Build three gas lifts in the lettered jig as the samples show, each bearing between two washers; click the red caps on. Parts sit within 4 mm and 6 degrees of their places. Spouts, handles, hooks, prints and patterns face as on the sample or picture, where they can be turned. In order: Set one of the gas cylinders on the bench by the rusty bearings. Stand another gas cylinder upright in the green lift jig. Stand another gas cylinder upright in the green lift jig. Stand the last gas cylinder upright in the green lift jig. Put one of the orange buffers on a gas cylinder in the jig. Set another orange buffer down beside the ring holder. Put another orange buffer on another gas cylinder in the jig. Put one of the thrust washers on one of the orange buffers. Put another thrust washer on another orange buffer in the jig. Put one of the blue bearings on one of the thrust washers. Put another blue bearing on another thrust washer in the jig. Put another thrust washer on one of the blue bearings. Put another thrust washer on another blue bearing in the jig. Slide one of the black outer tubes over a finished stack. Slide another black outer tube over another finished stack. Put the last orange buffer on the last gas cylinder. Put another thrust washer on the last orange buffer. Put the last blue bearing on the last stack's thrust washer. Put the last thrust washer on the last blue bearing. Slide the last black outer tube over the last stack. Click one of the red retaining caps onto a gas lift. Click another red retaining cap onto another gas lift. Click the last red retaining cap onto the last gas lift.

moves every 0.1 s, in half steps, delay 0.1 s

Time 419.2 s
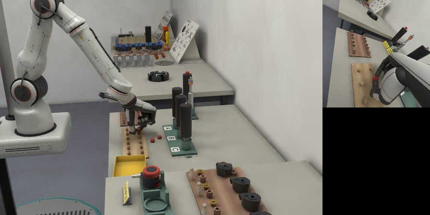C520 R471663631502600503556496583004t525547654i526583656m509561593r486558583l470558575e393518606

R504446501
R517430505m500502498r500502499l500501499
R536420512
R551414518
R555416520r500502499
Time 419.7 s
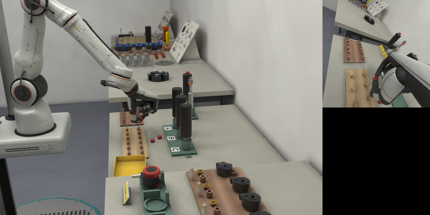C520 R477646633502600503556496583005t525547654i526583656m509564589r486560580l469560573e383515607

R555418520
R557416518
R559416521
R559420521
R566426523
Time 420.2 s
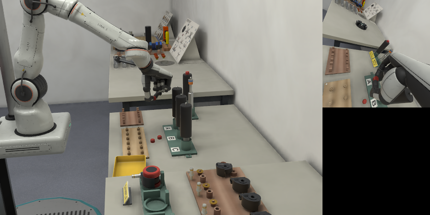C520 R493623638501600503556497583005t525547654i526583656m509564589r486561580l469560573e385516609

R574436525
R580450527
R579464528
R560486523
R530512511
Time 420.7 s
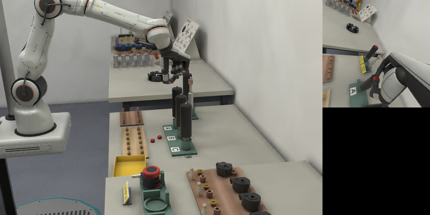C520 R513609645501600503556497583005t525547654i526583656m509564589r486561580l469560573e400521610

R510520503
R500512500
R498502499501500498500
R496498499
hold
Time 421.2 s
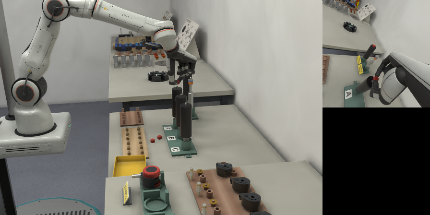C520 R516612646501600503556497583005t525547654i526583656m509564589r486561580l469560573e402522610

hold
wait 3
R497498497
hold
hold
hold
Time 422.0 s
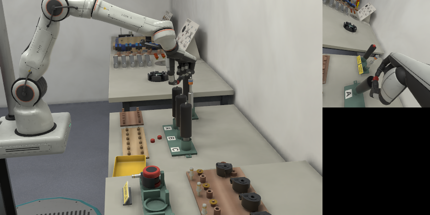C520 R516612646502600503556496583005t525547654i526583656m509564589r486561580l469560573e401522610

R498500499
R497502497
R497506497
R499506498
R498506499
R498506499
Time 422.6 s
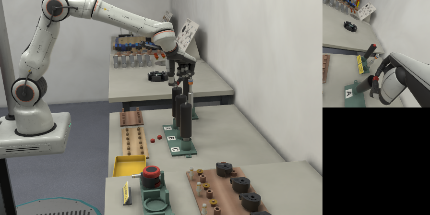C520 R516614646502600503556496583005t525547654i526583656m509564589r486561580l469560573e402522610

R498506499
R498504499
hold
R498500499
R498502499
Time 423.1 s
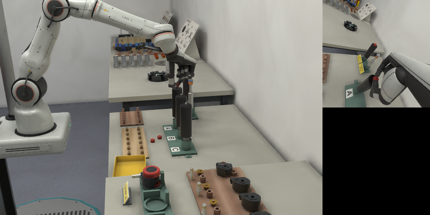C520 R516615646502600503556496583005t525547654i526583656m509564589r486561580l469560573e402522610

hold
R498502499
R498504499
R498506499
R499508498
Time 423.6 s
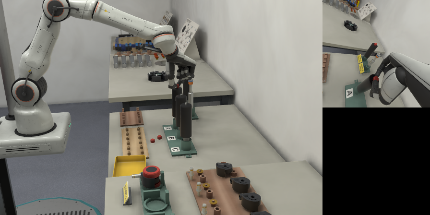C520 R516617646502600503556496583005t525547654i526583656m509564589r486561580l469560573e402522610

hold
R498502499
R498498499
hold
hold
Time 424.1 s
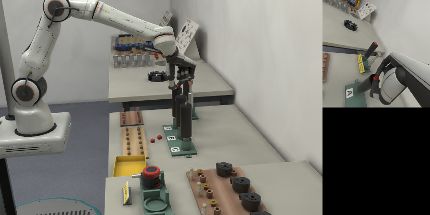C520 R516618646502600503556496583005t525547654i526583657m509564589r486561580l469560573e403522610

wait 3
Rt501504499i500497499
R498496499t500501500i500499500
Rt500499500i500501500
R498494499t500498500i500501500
R498492499t500497499i500502499
R498486499i500502499
R499470498t500493500i499509499m500499505r500499502l500499502
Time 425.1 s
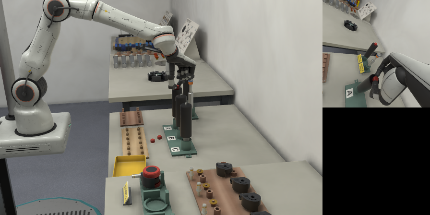C520 R516617646502600503556496583009t524545654i526586657m509564589r486561580l469560573e402522610

R497454497500498500500t500495501m500498510r500499505l501497507
R483458493500488500500i499506500m500497511r500498505l500498505
R468480489500476500500m500500509r500497509l501498507
R461504485500466500500m500500506r500498507l501499506
R457522482500462500500m500501504r500499507
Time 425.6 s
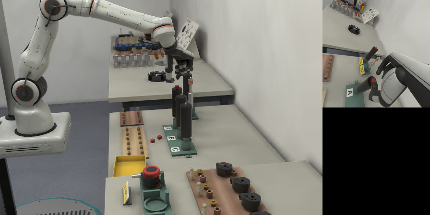C520 R511609644502600503545496589017t524539655i525594656m509562602r486558588l469556580e400521609

R455530483499462502500
R453530483499462502500r500500502l501500501
R453530483499462502500m500500501r500499501
R453534481499462502500
R454542472501464502500r500500501l500500501
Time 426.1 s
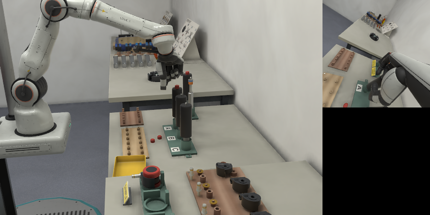C520 R500616640502600503511497599018t524539655i525594656m509562605r486557593l470556584e402522608

R456552463501466502500
R467566447499476502500
R479578434499486502500
R487582428
R491582429499498502500
